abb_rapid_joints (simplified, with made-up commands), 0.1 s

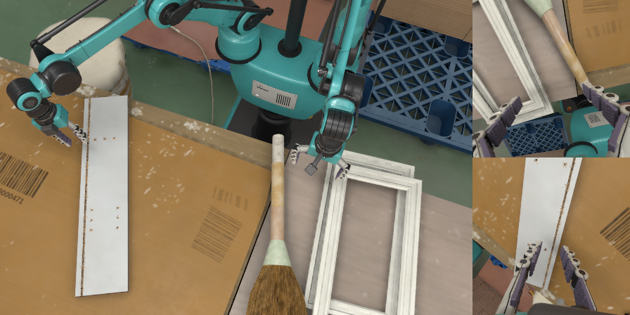R joints 29 53 97 6 99 -56, 632 -474 126, -9 17 -98, 47 -86 -19, 40. L joints 7 5 111 0 90 -7, 467 234 183, 0 0 -100, 0 -100 0, 116. Torso joints 67. Camera 1029 192 1320, -40 -14 -90, -38 92 2
T_ROB_R: MoveAbsJ [28.6,53.1,96.8,6.1,99.0,-56.5], v10, fine, tool0;
T_ROB_R: g_MoveTo 40.4;
T_ROB_L: MoveAbsJ [7.4,5.4,111.2,0.0,90.0,-7.4], v10, fine, tool0;
T_ROB_L: g_MoveTo 116.0;
Set_torso [67.4];

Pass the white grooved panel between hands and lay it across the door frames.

T_ROB_R: MoveAbsJ [28.6,53.1,97.1,6.1,99.0,-56.4], v200, fine, tool0;
T_ROB_L: MoveAbsJ [7.4,4.0,106.7,0.0,89.9,-7.4], v200, fine, tool0;
Set_torso [42.6];
